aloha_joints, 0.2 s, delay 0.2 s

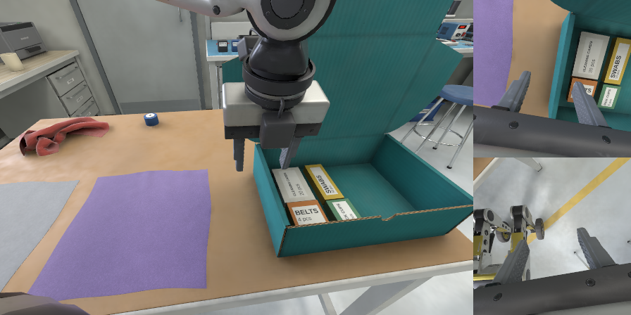R joints 170 82 -131 125 -58 115 -141, 260 -338 169, 0 1 -100, 14 -99 -1, 69. L joints 136 29 -110 119 116 -80 109, 352 96 124, 18 9 -98, 47 -89 1, 59. Torso joints 239. Base. Head 24 39. Camera 118 35 323, 71 32 -63, 41 -91 0
[2.372, 0.512, -1.914, 2.083, 2.023, -1.403, 1.895, 0.54, 2.960, 1.434, -2.280, 2.189, -1.015, 2.009, -2.459, 0.63, 0.239, 0.000, 0.000, 0.000, 0.419, 0.679]

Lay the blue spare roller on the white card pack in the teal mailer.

[2.443, 0.818, -1.977, 2.234, 1.984, -1.481, 1.732, 0.54, 2.960, 1.433, -2.280, 2.188, -1.015, 2.009, -2.460, 0.63, 0.238, 0.000, 0.000, 0.000, 0.416, 0.679]
